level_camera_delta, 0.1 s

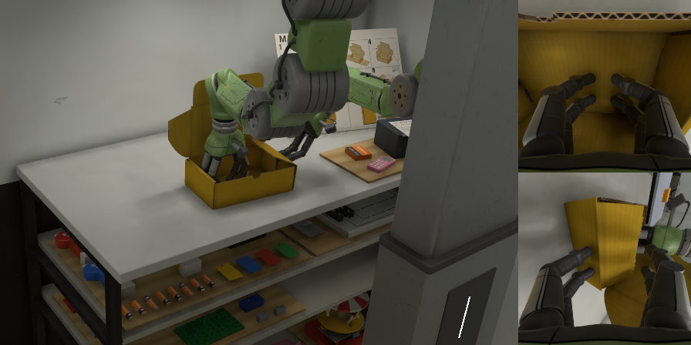R 104 749 1606, -68 59 -44, -50 -81 -32, 76, tips 18 -24 147, 18 68 148, -18 67 149, -18 -25 146. L -21 810 1523, 6 100 6, -84 8 -53, 21, tips 19 16 144, 18 -21 146, -18 -21 147, -18 17 144. Base. Camera 826, 3 45 89, 100 -8 0

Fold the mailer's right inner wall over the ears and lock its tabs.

R499501501500500500485t500501500i500484503m500484503r500502500 L502512498501500499505t500505503i500500500m500500500r500504502 B500500500
